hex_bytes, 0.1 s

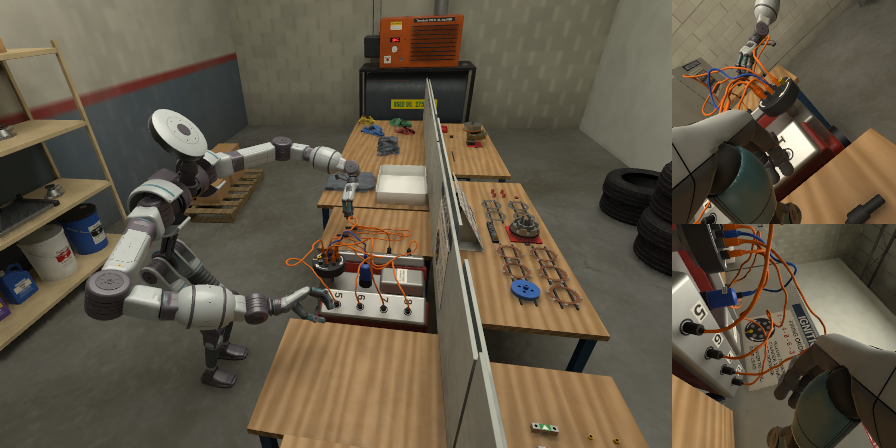R -83 960 959, 82 54 -20, 50 -47 73, 34, tips 21 31 153, 34 85 154, 9 85 154. L 38 983 1721, 12 98 -13, 24 10 96, 35, tips 21 -30 153, 33 -85 155, 9 -86 155. Base. Camera 1148, -2 52 85, 100 4 0

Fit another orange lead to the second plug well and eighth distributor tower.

800800800800800800B7C8008008008008008008008008007BC8828C97CA8CE7B1B41800800800800800800800800800800800800
